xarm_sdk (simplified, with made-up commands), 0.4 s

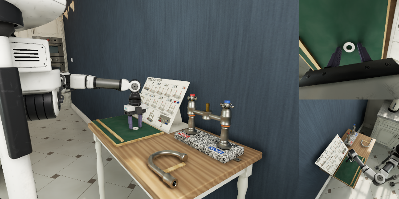R 719 14 29, -1 1 -100, 92 -38 -1, 46. Base. Camera -14 -577 372, 81 55 -20, 56 -83 -1
arm.set_servo_cartesian([719.5, 13.7, 28.8, -179.3, -0.1, 67.6])
arm.set_gripper_position(359)
base.move(0.0, 0.0, 0.0)

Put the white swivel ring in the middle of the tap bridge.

arm.set_servo_cartesian([719.7, 13.3, 24.7, -179.3, -0.1, 67.6])
arm.set_gripper_position(50)
base.move(-0.1, 0.0, 0.0)
